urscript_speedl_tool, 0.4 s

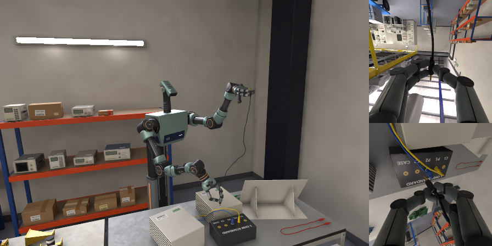R 190 705 1191, 55 82 -18, 79 -44 42, 0, tips 0 -7 143, 12 14 146, -12 -1 143. L 373 85 1279, 20 8 -98, 98 -1 20, 5, tips 0 13 144, 12 -10 146, -12 -10 146. Base. Camera 939, 0 19 98, 100 2 0

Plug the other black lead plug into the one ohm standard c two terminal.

speedl(in_tool([0.000, 0.008, 0.007, 0.01, 0.00, 0.00]), a=5) # right
rq_move(255) # right
set_thumb([0.000, 0.000, 0.000]) # right
set_index([0.000, 0.000, 0.000]) # right
set_middle([0.000, 0.000, 0.000]) # right
speedl(in_tool([0.005, 0.016, 0.001, 0.00, 0.01, 0.00]), a=5) # left
rq_move(255) # left
set_thumb([0.000, 0.000, 0.000]) # left
set_index([0.000, 0.000, 0.000]) # left
set_middle([0.000, 0.000, 0.000]) # left
set_base([0.001, -0.001, 0.001])
